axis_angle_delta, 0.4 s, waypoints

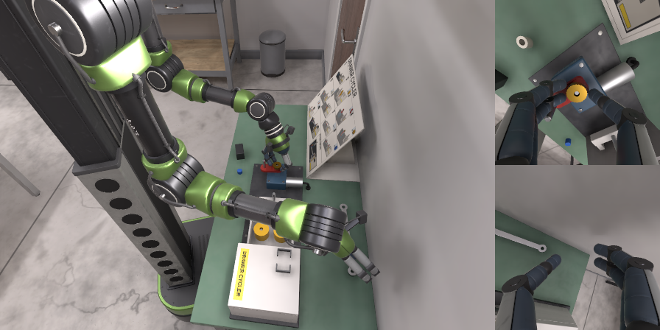R 482 -455 195, 54 -32 -78, 12 -88 45, 48, tips 0 -33 145, 12 32 147, -12 32 147. L 392 -18 79, -1 1 -100, 53 -85 -1, 32, tips 0 25 145, 12 -25 147, -12 -24 147. Base. Camera 224 -687 901, 6 64 -76, 98 -18 -8

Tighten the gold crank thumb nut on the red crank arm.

right position: 0.0 0.0 0.0; gripper: 4.9; thumb: 0.0 0.0 0.0; index: 0.0 0.0 0.0; middle: 0.0 0.0 0.0
left position: 0.0 0.0 0.0; rotation: -0.14 -0.95 -0.27 0.7; gripper: 2.6; thumb: 0.0 -0.3 0.0; index: 0.0 0.6 0.0; middle: 0.0 0.5 0.0
base: 0.0 0.0 0.0
